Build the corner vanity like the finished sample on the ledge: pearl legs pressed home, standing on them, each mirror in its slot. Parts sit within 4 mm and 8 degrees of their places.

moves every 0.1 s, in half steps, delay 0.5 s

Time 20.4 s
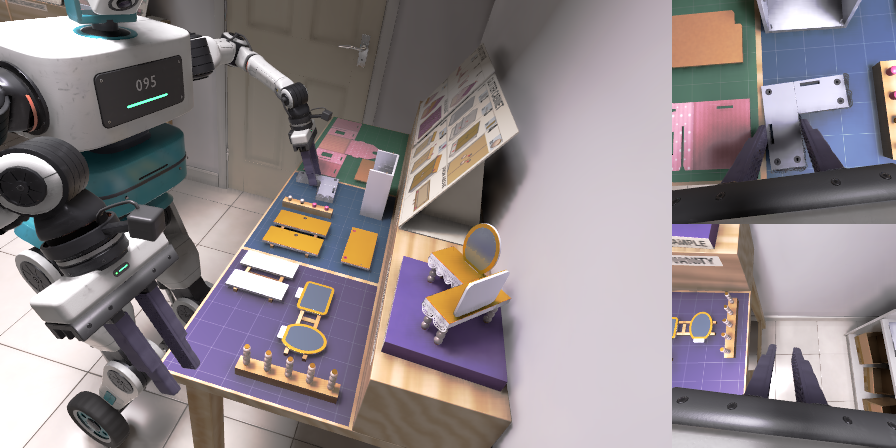C536 R469616314544588485463502407026e373588310 L507659519534594495485500401053e429587573

L499478399500514500500
L491488398498516500500
L485492399498516500500e585450441
L479496400498514500500
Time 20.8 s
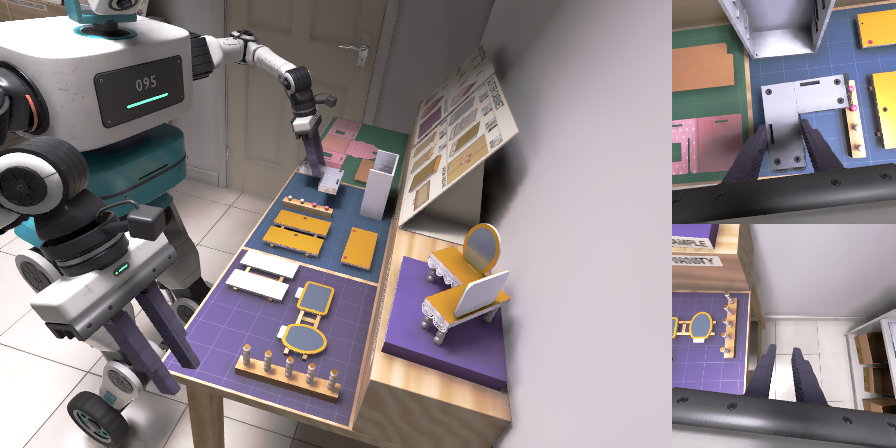C536 R469616314544588484463502407026e373588310 L508646507534594494480500402053e441583572

L477496400498514500500
L473500399498516500500
L471500399498516500500
L467502401498514500500e558472404
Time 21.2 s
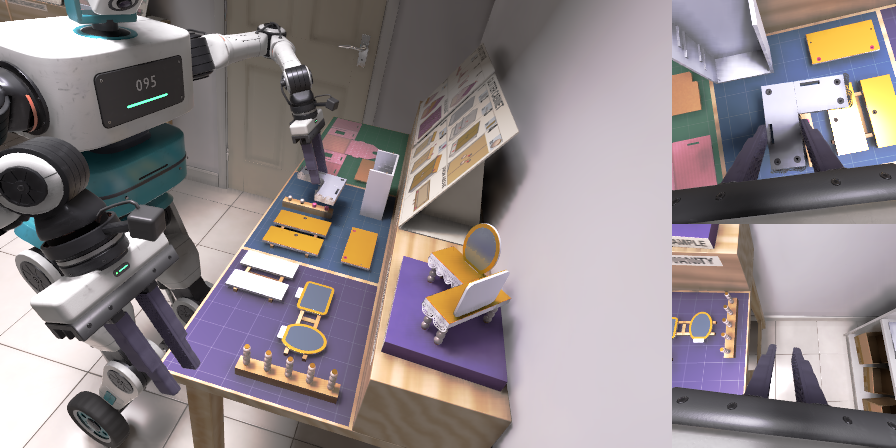C536 R469616314544588484463502407026e373588310 L508641485533594491470501405053e463573562

L467502401498514500500e550474399
L468502403498516500500e540482398
L466502404498516500500e532490401
L464504404498516500500e523492398
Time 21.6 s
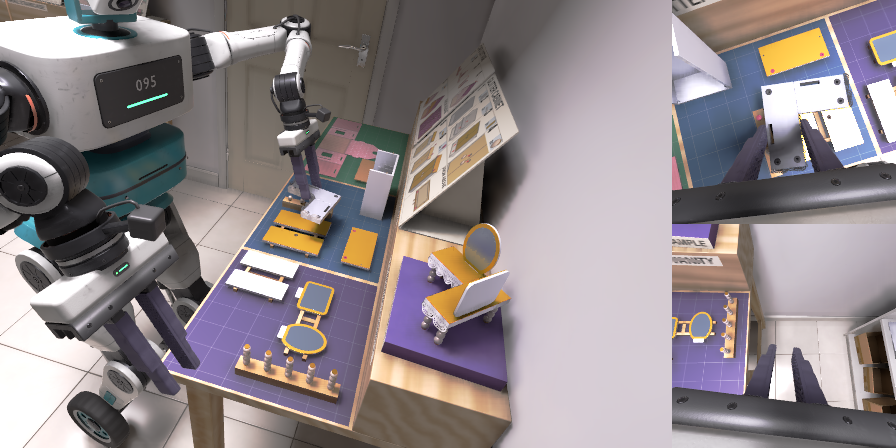C536 R469616314544588484463502407026e373588310 L503640463531594487460501409053e481563545

L463504402498514500500
L464504404500514500500
L464502404500516500500
L462504404498516500500
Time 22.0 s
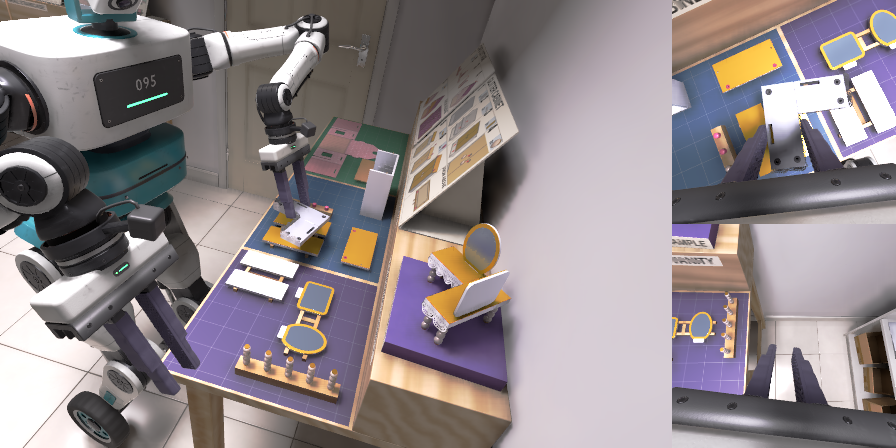C536 R469616314544588484463502407026e373588310 L496641441530594483450501414053e492557522

L462504404498514500500e491504410
L462504404498514500500e482502409
L464506404498514500500
L464514406498516500500
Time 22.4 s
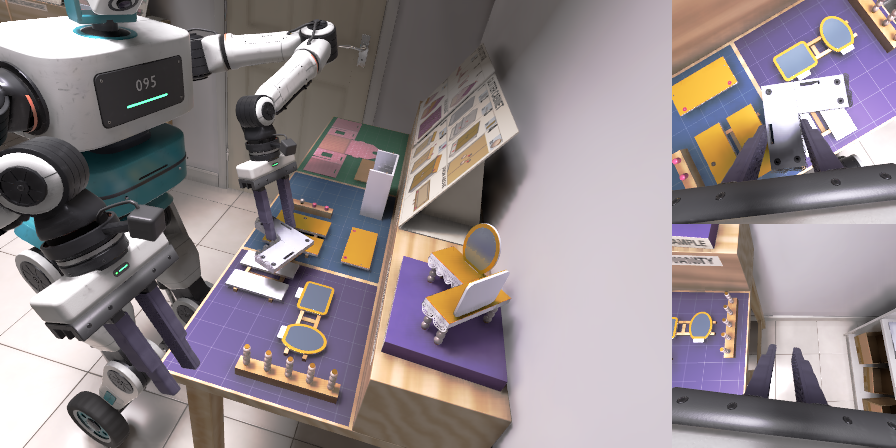C536 R469616314544588484463502407026e373588310 L488642419527594481441501420053e497557499

L466520410498514498500
L472536421498512498500
L480550440498510500500
L490552469
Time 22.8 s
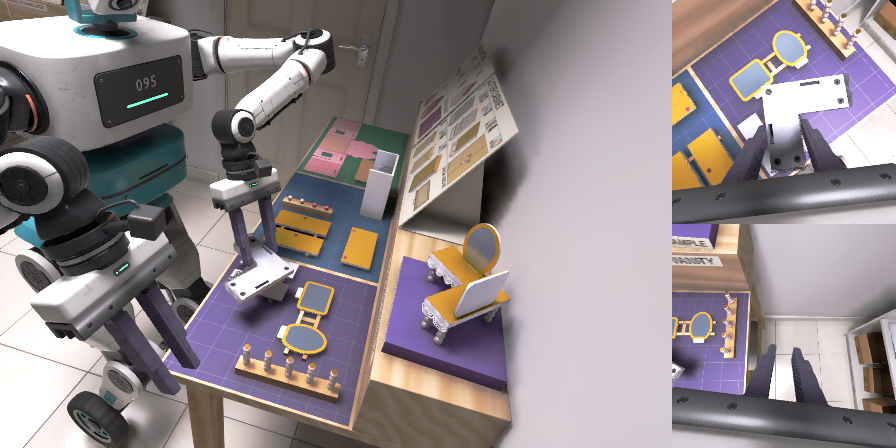C536 R469616314544588484463502407026e373588310 L480643400525594478433501426053e494558477

L499546490
L502528500
hold
hold
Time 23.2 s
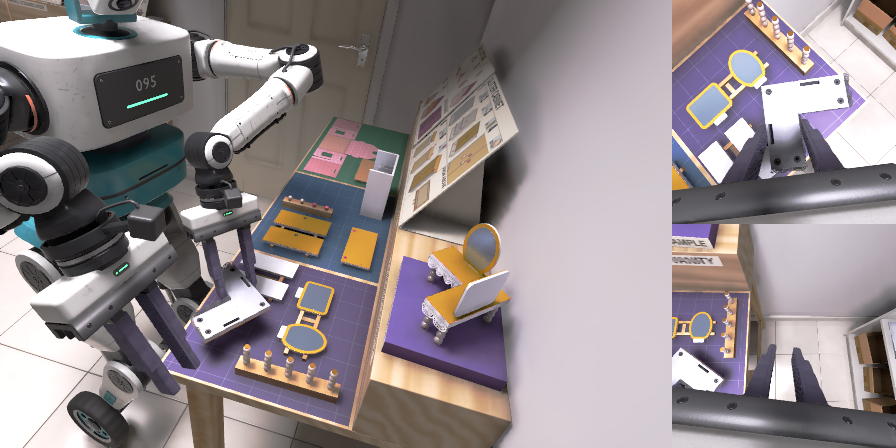C536 R469616314544588484463502407026e373588310 L472648378522594476425501434053e488564459

hold
hold
L502508500
L502518500
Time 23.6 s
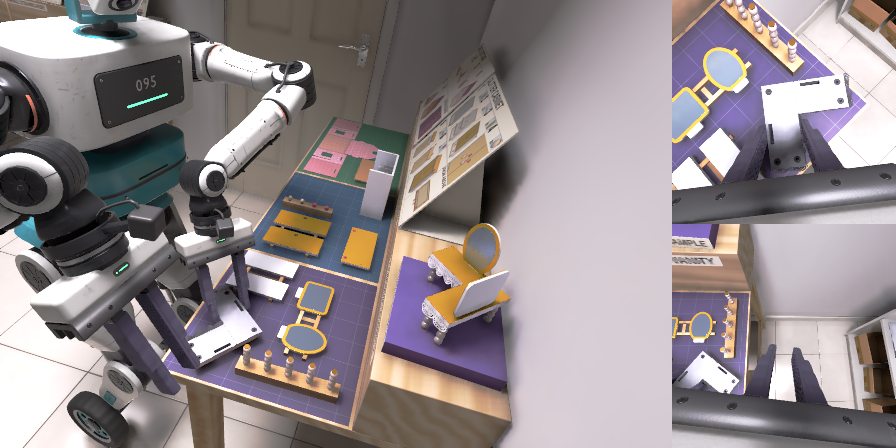C536 R469616314544588485463502407026e373588310 L470658374522594474423500436053e487570455

L500522500500500498500
L500518498
L500510500
hold
hold
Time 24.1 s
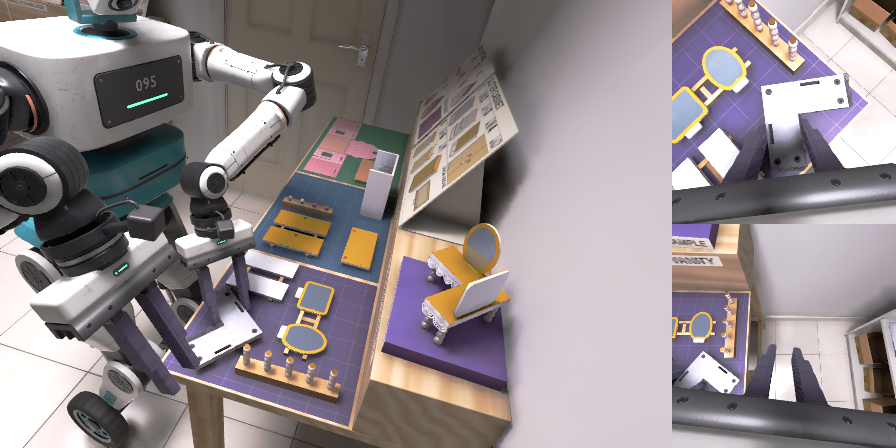C536 R469616314544588485463502407026e373588310 L471659374522594474423500436053e487570455

L502504502500500498514
hold
hold
L502504502502500500500
